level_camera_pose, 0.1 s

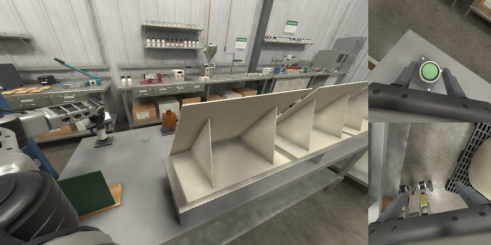R 430 142 33, 0 100 0, 80 0 -61, 110. L -475 361 594, -40 81 42, 72 0 69, 60. Base. Camera 447, 0 47 88, 100 0 0
R608535258500600500580500439110 L381590398460581542572500569060 B500500500

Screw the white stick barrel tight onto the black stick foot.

L381590398448581525544500590060
